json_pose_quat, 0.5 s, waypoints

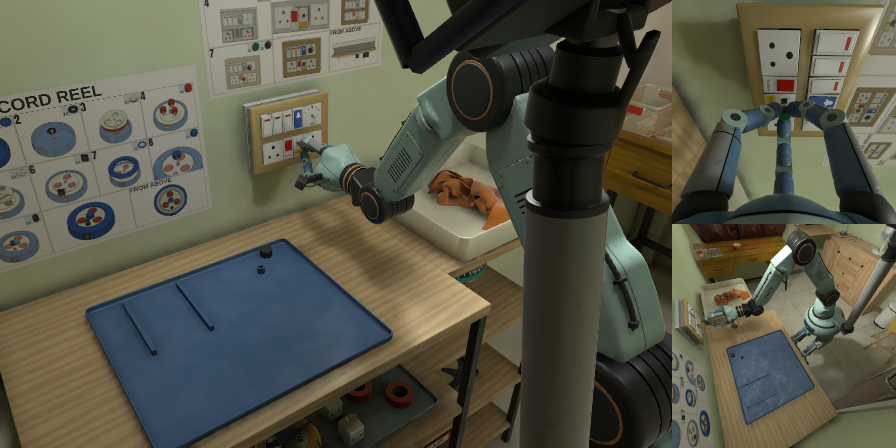R 685 -54 186, 100 -2 -1, 0 -50 87, 9, tips 0 -11 146, 11 6 146, -11 7 146. Base. Camera -199 530 663, 68 -51 -53, -59 -81 1
{"arm": {"position": [0.685, -0.054, 0.186], "rotation": [0.358, 0.618, 0.351, 0.605], "gripper": 0.009, "thumb": [0.000, -0.011, 0.146], "index": [0.011, 0.006, 0.146], "middle": [-0.011, 0.007, 0.146]}, "base": [0.000, 0.000, 0.000]}

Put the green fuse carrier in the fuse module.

{"arm": {"position": [0.688, -0.054, 0.186], "rotation": [0.358, 0.619, 0.351, 0.604], "gripper": 0.000, "thumb": [0.000, 0.005, 0.137], "index": [-0.008, -0.005, 0.133], "middle": [0.007, -0.004, 0.134]}}
